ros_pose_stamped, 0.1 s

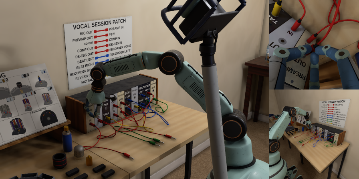R 593 253 113, 25 -1 -97, -21 97 -6, 7, tips 0 -15 145, 8 7 144, -8 6 144. Base. Camera -597 1187 782, 65 -68 -33, -72 -69 0
pose: {position: {x: 0.5935, y: 0.2528, z: 0.1130}, orientation: {x: -0.111, y: 0.986, z: -0.018, w: 0.127}}
gripper: {position: 0.0067}
thumb: {thumb_x: 0.0000, thumb_y: -0.0146, thumb_z: 0.1445}
index: {index_x: 0.0076, index_y: 0.0066, index_z: 0.1444}
middle: {middle_x: -0.0077, middle_y: 0.0056, middle_z: 0.1444}
base: {forward: 0.0000, left: 0.0000, turn_left: 0.000}

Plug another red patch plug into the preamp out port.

pose: {position: {x: 0.5941, y: 0.2521, z: 0.1110}, orientation: {x: -0.111, y: 0.986, z: -0.018, w: 0.126}}
gripper: {position: 0.0101}
thumb: {thumb_x: 0.0000, thumb_y: -0.0178, thumb_z: 0.1453}
index: {index_x: 0.0078, index_y: 0.0068, index_z: 0.1439}
middle: {middle_x: -0.0088, middle_y: 0.0069, middle_z: 0.1445}
base: {forward: 0.0001, left: 0.0000, turn_left: 0.000}
